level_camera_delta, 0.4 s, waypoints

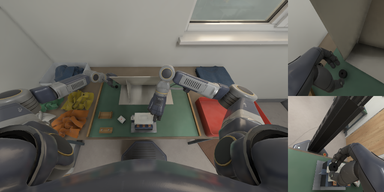R 77 507 192, 1 100 0, -33 1 -94, 19, tips 15 31 124, 24 65 125, 6 63 125, -10 42 56, -22 41 51. L -234 620 496, 3 100 4, -49 5 -87, 36, tips 15 -21 124, 24 -72 125, 6 -72 125, -10 -41 66, -22 -39 59. Base. Head 0 58. Camera 1472, 0 85 53, 100 0 0

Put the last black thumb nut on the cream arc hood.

R494507498500496500485t501509498i499494498m500495498r500500500l501499501 L500499500500500500499t500500500i500500500m500500500r500500500l500500500 B500500500
